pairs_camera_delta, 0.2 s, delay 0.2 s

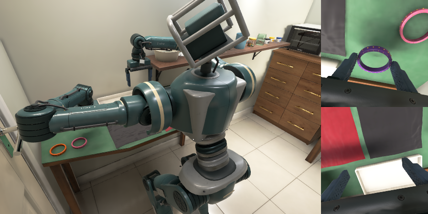R -111 -136 945, -2 84 55, -87 25 -42, 110. L -365 73 901, -18 65 74, -86 26 -44, 70. Base. Camera 1374, 2 -83 -55

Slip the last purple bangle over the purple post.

L: position x=-42 y=-41 z=+18 grip=-4 | base forward=+0 left=+0 turn_left=+0.0
